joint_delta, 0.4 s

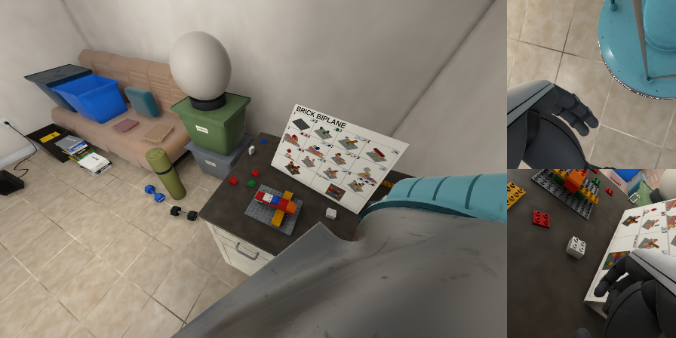R joints -49 15 70 106 81 -81 -67, 46 -552 990, -9 -3 -100, 97 22 -9, 27, tips 16 17 107, 16 76 108, 6 43 74. L joints -17 5 -4 29 0 -17 5, -75 280 593, -69 6 -72, -73 -3 69, 52, tips 15 -13 124, 21 -80 125, 4 -80 125. Torso joints 479. Base. Head -34 49. Camera 89 -44 1533, 54 -37 -75, -57 -82 0

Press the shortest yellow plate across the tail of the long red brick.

R532551541382477546581500t500500500i500500500m500500500 L500500500499500500500500t499500500i500500500m500500500 B500500500
